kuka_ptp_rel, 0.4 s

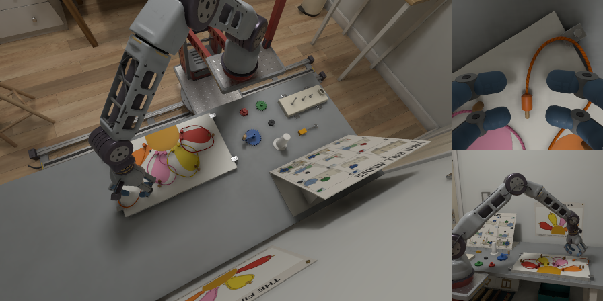R joints 60 43 84 14 39 49, 690 -593 66, 26 -14 -96, -48 -88 0, 32, tips 18 -24 131, 18 24 131, -18 24 131, -18 -24 131. Torso joints 341. Base. Camera 891 -418 790, -27 22 -94, 42 90 9

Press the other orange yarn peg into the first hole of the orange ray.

PTP_REL {A1 -0.89, A2 2.38, A3 -2.21, A4 -1.49, A5 0.08, A6 2.31}
